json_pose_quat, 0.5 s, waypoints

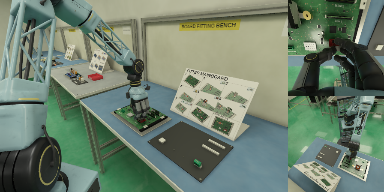R 618 -88 63, -5 -6 -100, -52 -85 8, 9, tips 0 -10 174, 30 3 176, 0 22 179, -30 4 176. Base. Camera -105 -378 527, 86 30 -41, 31 -95 -5
{"arm": {"position": [0.618, -0.088, 0.063], "rotation": [0.035, 0.961, -0.273, -0.016], "gripper": 0.009, "thumb": [0.000, -0.010, 0.174], "index": [0.030, 0.003, 0.176], "middle": [0.000, 0.022, 0.179], "ring": [-0.030, 0.004, 0.176]}, "base": [0.000, 0.000, 0.000]}

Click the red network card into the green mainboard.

{"arm": {"position": [0.617, -0.088, 0.066], "rotation": [0.035, 0.961, -0.273, -0.017], "gripper": 0.000, "thumb": [0.000, -0.008, 0.173], "index": [0.030, 0.007, 0.177], "middle": [0.000, 0.013, 0.177], "ring": [-0.030, 0.008, 0.177]}, "base": [0.000, 0.000, -0.001]}
